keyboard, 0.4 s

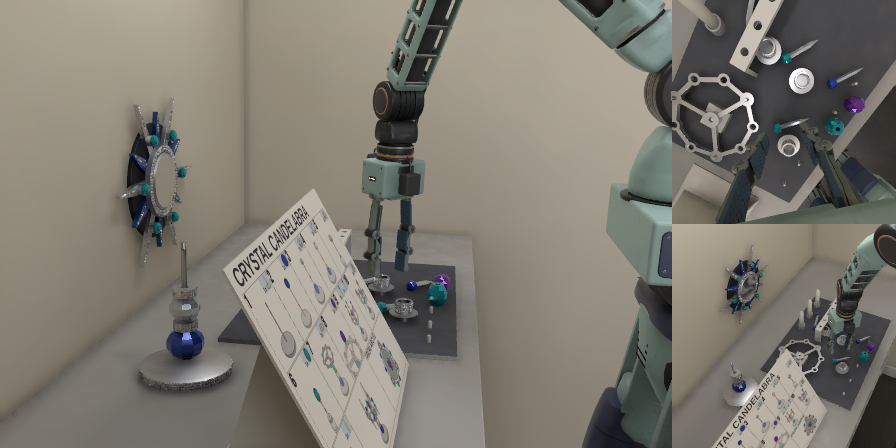R 100 367 1273, -2 100 1, 79 1 61, 53. Base. Camera 1268, 1 23 97, 100 -2 0

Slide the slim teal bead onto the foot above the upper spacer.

> d76 f14 w33 k1 e13 l1
